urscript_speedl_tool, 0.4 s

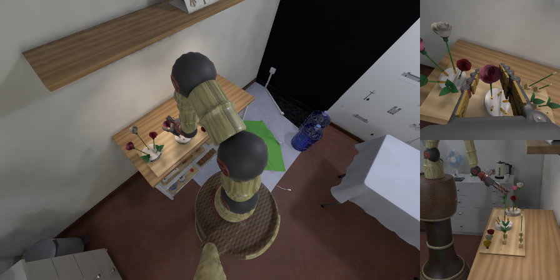R -273 813 584, -61 57 54, 51 -23 83, 49. Base. Camera 1092, 0 87 50, 100 0 0

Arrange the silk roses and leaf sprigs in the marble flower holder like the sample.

speedl(in_tool([-0.022, -0.001, 0.017, 0.00, 0.00, 0.00]), a=5)
rq_move(174)
set_base([0.000, 0.000, 0.000])
